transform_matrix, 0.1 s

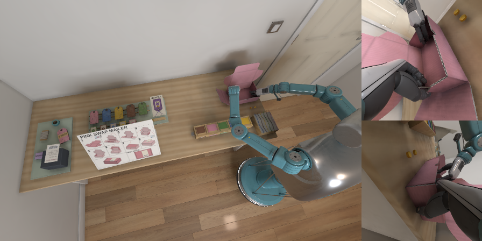R 661 19 16, 53 -4 -85, 14 99 4, 8, tips 12 41 124, 19 60 122, 4 67 124. L 707 219 39, 33 12 -94, -36 93 0, 19, tips 16 -29 125, 21 -63 126, 4 -65 126. Base. Camera 136 857 1151, 38 -15 -91, -32 -95 2
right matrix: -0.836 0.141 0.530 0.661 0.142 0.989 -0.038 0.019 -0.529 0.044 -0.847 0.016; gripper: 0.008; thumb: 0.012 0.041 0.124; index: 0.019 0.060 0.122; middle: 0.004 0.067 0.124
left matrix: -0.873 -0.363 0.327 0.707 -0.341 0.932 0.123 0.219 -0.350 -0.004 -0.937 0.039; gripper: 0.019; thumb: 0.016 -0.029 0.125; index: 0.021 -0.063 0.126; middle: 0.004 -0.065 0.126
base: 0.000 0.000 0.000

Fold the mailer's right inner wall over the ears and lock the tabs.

right matrix: -0.847 0.145 0.511 0.662 0.131 0.989 -0.064 0.014 -0.515 0.013 -0.857 -0.007; gripper: 0.000; thumb: 0.016 0.048 0.121; index: 0.020 0.065 0.125; middle: 0.004 0.066 0.124
left matrix: -0.874 -0.363 0.325 0.710 -0.341 0.932 0.123 0.216 -0.347 -0.003 -0.938 0.037; gripper: 0.010; thumb: 0.015 -0.035 0.125; index: 0.021 -0.057 0.126; middle: 0.004 -0.059 0.126
